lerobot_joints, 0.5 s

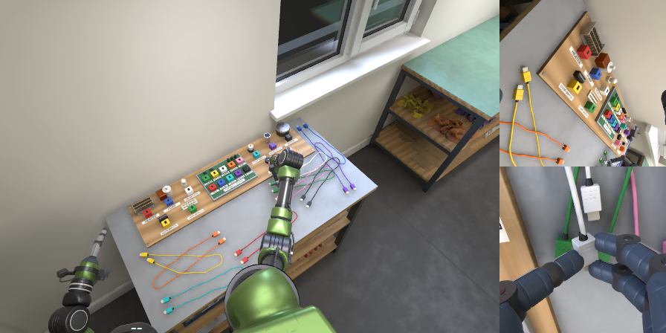R joints 46 38 71 27 -78 138, 565 -657 851, 0 -1 -100, -100 6 0, 5, tips 0 -8 141, 12 16 148, -12 11 145. L joints -7 -2 136 39 -50 144, 563 67 1028, 69 -37 -62, 44 -46 77, 126, tips 0 75 145, 12 -74 147, -12 -74 147. Torso joints 537. Base. Camera -35 -128 1995, 51 -33 -79, -56 -83 -2
{"right_j1.pos": 46.3, "right_j2.pos": 37.5, "right_j3.pos": 70.7, "right_j4.pos": 26.7, "right_j5.pos": -77.6, "right_j6.pos": 138.3, "right_grip.pos": 4, "right_thumb_x.pos": 0.0, "right_thumb_y.pos": -7.7, "right_thumb_z.pos": 140.8, "right_index_x.pos": 11.5, "right_index_y.pos": 16.5, "right_index_z.pos": 147.9, "right_middle_x.pos": -11.5, "right_middle_y.pos": 11.5, "right_middle_z.pos": 144.7, "left_j1.pos": -6.9, "left_j2.pos": -2.1, "left_j3.pos": 135.8, "left_j4.pos": 39.1, "left_j5.pos": -49.6, "left_j6.pos": 144.1, "left_grip.pos": 100, "left_thumb_x.pos": 0.0, "left_thumb_y.pos": 75.2, "left_thumb_z.pos": 145.4, "left_index_x.pos": 11.5, "left_index_y.pos": -74.1, "left_index_z.pos": 146.5, "left_middle_x.pos": -11.5, "left_middle_y.pos": -74.1, "left_middle_z.pos": 146.5, "t1.pos": 537.0, "forward.pos": 0.0, "left.pos": 0.0, "turn_left.pos": 0.0}

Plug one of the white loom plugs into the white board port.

{"right_j1.pos": 41.4, "right_j2.pos": 21.7, "right_j3.pos": 97.2, "right_j4.pos": 17.9, "right_j5.pos": -82.4, "right_j6.pos": 155.4, "right_grip.pos": 0, "right_thumb_x.pos": 0.0, "right_thumb_y.pos": 21.4, "right_thumb_z.pos": 121.8, "right_index_x.pos": 11.5, "right_index_y.pos": -17.7, "right_index_z.pos": 129.1, "right_middle_x.pos": -11.5, "right_middle_y.pos": -14.4, "right_middle_z.pos": 130.5, "left_j1.pos": -7.0, "left_j2.pos": -2.0, "left_j3.pos": 135.8, "left_j4.pos": 39.1, "left_j5.pos": -49.5, "left_j6.pos": 144.1, "left_grip.pos": 100, "left_thumb_x.pos": 0.0, "left_thumb_y.pos": 75.2, "left_thumb_z.pos": 145.4, "left_index_x.pos": 11.5, "left_index_y.pos": -74.1, "left_index_z.pos": 146.5, "left_middle_x.pos": -11.5, "left_middle_y.pos": -74.1, "left_middle_z.pos": 146.5, "t1.pos": 537.0, "forward.pos": 0.0, "left.pos": 0.0, "turn_left.pos": 0.0}
